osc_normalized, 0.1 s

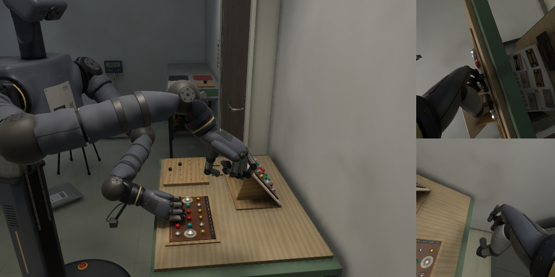R 701 -221 254, 0 0 -100, 100 0 0, 28, tips 16 17 107, 16 77 108, 6 43 74, -10 40 66, -21 39 59. L 527 -59 23, 50 73 -47, -82 57 0, 10, tips 18 -30 106, 18 -64 108, 6 -44 73, -10 -40 64, -22 -39 56. Base. Camera 782 -857 625, -19 90 -39, 98 21 1

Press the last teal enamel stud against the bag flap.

[0.000, 0.000, 0.000, 0.000, 0.000, 0.000, 0.41, 0.000, 0.000, 0.000, 0.000, 0.000, 0.000, 0.000, 0.000, 0.000, 0.000, 0.000, 0.000, 0.000, 0.000, 0.000, 0.001, 0.000, 0.005, 0.000, 0.000, 0.000, 0.80, 0.000, 0.000, 0.000, 0.000, 0.000, 0.000, 0.000, 0.000, 0.000, 0.000, 0.006, 0.006, 0.005, 0.003, 0.009, 0.000, 0.000, 0.000]
